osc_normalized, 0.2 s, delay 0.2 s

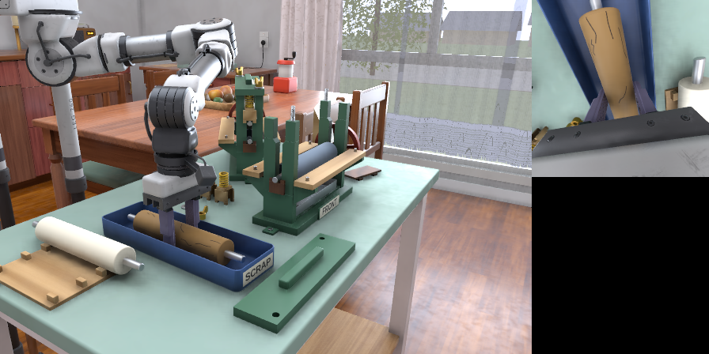R 651 -255 876, 1 -1 -100, -34 -94 0, 44. Base. Camera 965 -887 1229, -24 91 -33, 97 26 1

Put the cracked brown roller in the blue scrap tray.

[0.000, 0.000, 0.000, 0.000, 0.000, 0.000, -0.07, 0.000, 0.000, 0.000]
